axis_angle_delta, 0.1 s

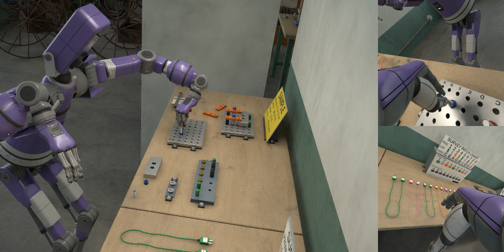R 375 -406 318, 0 0 -100, 92 -38 0, 96, tips 15 -12 123, 21 106 124, 4 106 125, -13 107 122. L 463 395 84, 1 0 -100, 44 90 0, 0, tips 16 -38 123, 17 -56 125, 7 -45 63, -10 -43 56. Base. Camera 939 -1139 954, -24 84 -48, 95 31 7

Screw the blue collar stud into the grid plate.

right position: 0.0 0.0 0.0; thumb: 0.0 0.0 0.0
left position: 0.2 -0.1 0.1; rotation: 0.01 0.02 -1.00 26.5; gripper: 0.0; thumb: 0.0 -1.2 -0.5; index: 0.2 1.5 -0.6; middle: 0.0 0.0 0.0; ring: 0.0 0.0 0.0
base: 0.0 0.0 0.0
